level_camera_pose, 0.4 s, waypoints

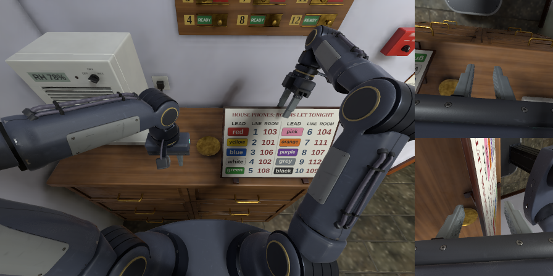R 273 414 448, -27 91 -31, -4 -33 -94, 61. L -104 463 264, 0 100 0, -100 0 0, 29. Base. Head 0 52. Camera 773, 0 79 61, 100 0 0
R568604362473591469496467406061 L474616316500600500400500500029 B500500500 E500500

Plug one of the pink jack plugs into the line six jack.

R566592357482598496471491405061
